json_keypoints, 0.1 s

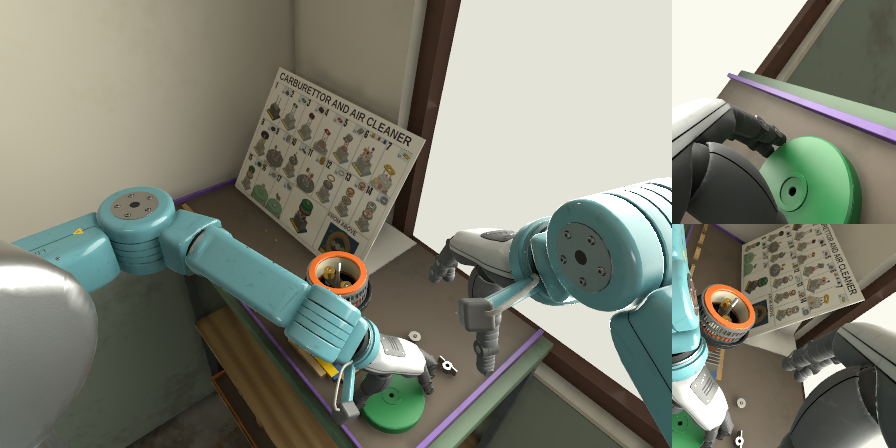R 478 -239 265, 0 0 -100, 75 66 0, 96, tips 15 -12 123, 23 106 124, 6 106 125. L 484 -184 30, 0 0 -100, -78 63 0, 96, tips 15 13 123, 24 -106 124, 6 -106 125. Base. Camera 160 -263 620, 67 38 -64, 52 -85 4
{"right": {"points": [477.6, -239.1, 384.8, 434.1, -277.2, 264.7, 521.6, -201.1, 264.8], "thumb": [15.1, -12.4, 123.0], "index": [23.5, 105.7, 124.3], "middle": [6.2, 106.3, 125.0]}, "left": {"points": [484.5, -184.5, 149.8, 439.4, -147.8, 29.9, 529.5, -220.8, 29.8], "thumb": [15.2, 12.5, 122.9], "index": [24.2, -106.0, 124.2], "middle": [6.4, -106.2, 125.4]}, "base": [0.0, 0.0, 0.000]}

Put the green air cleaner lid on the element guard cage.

{"right": {"points": [477.6, -239.0, 385.0, 434.1, -277.1, 264.9, 521.6, -201.0, 265.1], "thumb": [15.7, -12.7, 123.2], "index": [23.4, 105.8, 124.6], "middle": [6.1, 106.5, 125.0]}, "left": {"points": [484.5, -184.3, 145.6, 439.4, -147.8, 25.6, 529.5, -220.9, 25.6], "thumb": [15.4, 12.6, 122.5], "index": [24.1, -106.2, 124.2], "middle": [6.3, -106.4, 125.4]}, "base": [0.1, 0.1, 0.000]}
